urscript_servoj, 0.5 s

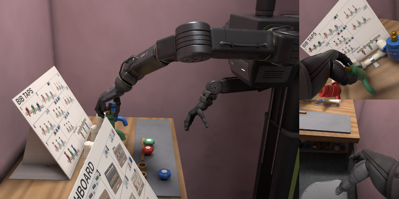R joints -54 2 10 136 24 -55 30, 207 -198 -24, -3 54 -84, 84 -44 -31, 81, tips 13 -10 103, 18 89 104, 3 90 105, -11 90 102, -24 88 86. L joints 97 19 -118 88 58 -54 86, 599 41 142, -1 -1 -100, -100 3 1, 33, tips 13 -16 105, 20 -62 106, 5 -62 105, -8 -34 54, -18 -33 49. Torso joints 757. Camera 573 1099 570, -11 -94 -33, -99 10 3
servoj([-0.9435, 0.0393, 0.1742, 2.3785, 0.4195, -0.9634, 0.5305]) # right
rq_move(0) # right
set_thumb([0.013, -0.010, 0.103]) # right
set_index([0.018, 0.089, 0.104]) # right
set_middle([0.003, 0.090, 0.105]) # right
set_ring([-0.011, 0.090, 0.102]) # right
set_little([-0.024, 0.088, 0.086]) # right
servoj([1.7008, 0.3298, -2.0669, 1.5379, 1.0112, -0.9450, 1.4936]) # left
rq_move(152) # left
set_thumb([0.013, -0.016, 0.105]) # left
set_index([0.020, -0.062, 0.106]) # left
set_middle([0.005, -0.062, 0.105]) # left
set_ring([-0.008, -0.034, 0.054]) # left
set_little([-0.018, -0.033, 0.049]) # left
set_torso([0.757])

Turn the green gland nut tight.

servoj([-0.9434, 0.0393, 0.1731, 2.3723, 0.4205, -0.9572, 0.5279]) # right
servoj([1.6669, 0.1557, -2.0417, 1.3829, 1.1072, -1.3329, 1.9576]) # left
rq_move(219) # left
set_thumb([0.013, -0.019, 0.104]) # left
set_index([0.020, -0.052, 0.105]) # left
set_middle([0.005, -0.054, 0.105]) # left
set_little([-0.018, -0.033, 0.050]) # left
set_torso([0.759])
